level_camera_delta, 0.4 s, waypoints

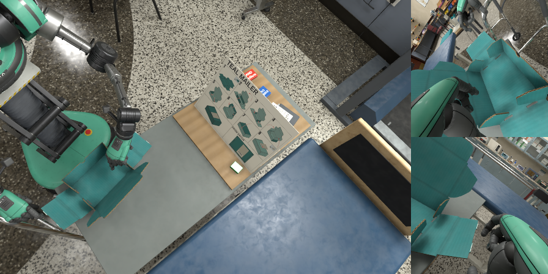R -489 1036 114, 20 98 -3, 74 -17 -65, 39, tips 15 10 114, 15 84 116, 6 44 74, -10 40 66, -22 39 59. L -213 1028 312, 12 99 -8, 56 0 83, 63, tips 15 7 124, 16 -99 126, 6 -43 80, -10 -41 66, -21 -39 60. Base. Camera 1141, 11 92 37, 99 -12 0

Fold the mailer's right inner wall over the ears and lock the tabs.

R500500500500500500501t499500500i500500500m500500500r500500500l500500500 L500500500500500500533t500505499i508493499m501439546r500500500l500500500 B500500500
